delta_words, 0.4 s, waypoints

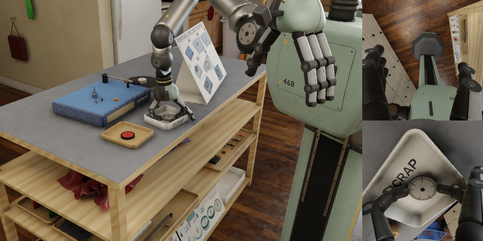R -29 564 1128, 12 99 2, 98 -12 14, 44, tips 0 -31 129, 23 89 140, 0 30 131, -23 88 140. L 183 193 548, 0 100 0, -58 0 82, 126, tips 0 76 145, 23 -74 147, 0 -74 147, -23 -74 147. Camera 573, 1 45 89, 100 -3 0

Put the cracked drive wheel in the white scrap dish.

R up 2 open 2t500499500i500501500m500501500r500500500 L right 0 tipaway 0
